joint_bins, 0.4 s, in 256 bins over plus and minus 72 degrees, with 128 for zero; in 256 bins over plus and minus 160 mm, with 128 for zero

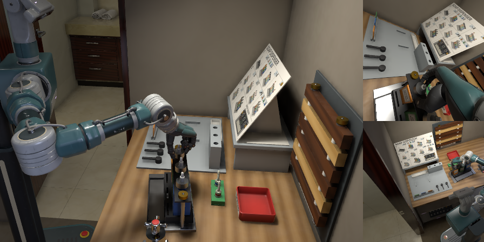R joints 96 77 -90 100 100 -59 -13, 536 -318 151, 0 0 -100, 82 57 0, 37, tips 15 22 124, 24 77 125, 6 72 125, -10 40 66, -22 39 60. Torso joints 656. Base. Camera 357 -1204 750, 18 86 -47, 98 -19 2

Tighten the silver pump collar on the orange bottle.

132 126 123 123 140 126 109 86 128 132 128 127 129 128 129 131 128 128 128 128 128 128 128 128 128 128 128
